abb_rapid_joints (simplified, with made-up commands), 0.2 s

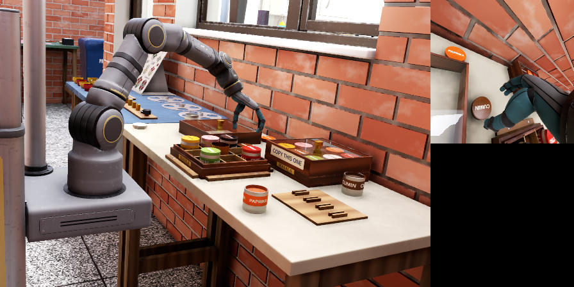R joints -31 28 -10 82 -34 57 78, 566 132 873, -1 0 -100, 77 -63 -1, 63, tips 12 1 104, 18 77 105, 4 77 105. Torso joints 400. Base. Camera -203 -1074 1175, 47 85 -25, 88 -46 9
MoveAbsJ [-31.3,28.5,-9.6,81.6,-33.5,56.9,78.2], v10, fine, tool0;
g_MoveTo 62.7;
Set_thumb [12.3,1.4,104.3];
Set_index [18.1,76.8,105.4];
Set_middle [3.7,76.5,104.9];
Set_torso [399.6];
Set_base [0.0,0.0,0.0];

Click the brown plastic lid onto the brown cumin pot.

MoveAbsJ [-31.3,30.3,-9.9,82.0,-34.1,54.4,79.6], v80, fine, tool0;
g_MoveTo 62.6;
Set_thumb [12.2,1.6,104.3];
Set_index [18.1,76.7,105.5];
Set_middle [3.2,77.2,104.9];
Set_base [0.0,-0.1,0.0];
